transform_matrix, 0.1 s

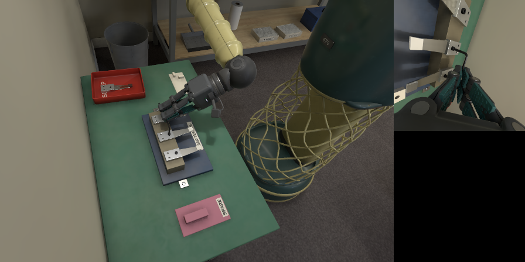R 792 113 95, 87 0 -49, 48 4 87, 3. Camera 890 523 605, -26 -52 -81, -95 30 11
matrix: -0.024 0.485 0.874 0.792 0.999 0.044 0.004 0.113 -0.036 0.873 -0.486 0.095; gripper: 0.003

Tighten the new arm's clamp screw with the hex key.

matrix: 0.021 0.485 0.874 0.788 0.999 0.011 -0.030 0.115 -0.024 0.874 -0.485 0.096; gripper: 0.000
